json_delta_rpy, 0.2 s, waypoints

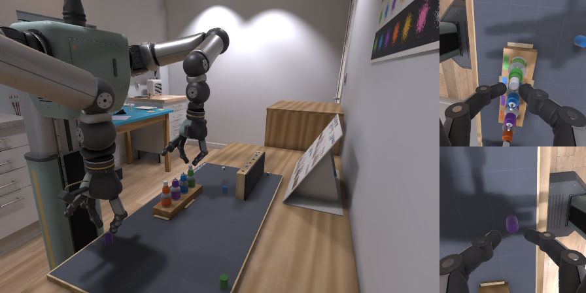R 362 -247 74, -5 1 -100, -100 1 5, 26, tips 0 -23 145, 23 102 129, 0 21 147, -23 102 129. L 419 78 142, -12 -1 -99, 99 0 -12, 13, tips 0 16 144, 23 -97 134, 0 -15 146, -23 -96 134. Base. Camera 815 -634 440, -36 89 -29, 92 38 2

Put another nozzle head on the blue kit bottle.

{"right": {"position": {"x": 0.0, "y": 0.0, "z": -0.2}, "thumb": {"thumb_x": 0.0, "thumb_y": 0.7, "thumb_z": 0.4}, "index": {"index_x": 0.0, "index_y": 0.1, "index_z": -0.1}, "middle": {"middle_x": 0.0, "middle_y": 0.1, "middle_z": -0.1}, "ring": {"ring_x": 0.0, "ring_y": -0.2, "ring_z": 0.0}}, "left": {"position": {"x": 0.6, "y": 0.7, "z": 6.2}, "grip": 0.16, "thumb": {"thumb_x": 0.0, "thumb_y": 3.4, "thumb_z": 0.3}, "index": {"index_x": 0.0, "index_y": -5.8, "index_z": -5.1}, "middle": {"middle_x": 0.0, "middle_y": -3.0, "middle_z": 0.4}, "ring": {"ring_x": 0.0, "ring_y": -6.3, "ring_z": -5.5}}, "base": {"forward": 0.0, "left": -0.1, "turn_left": 0.0}}
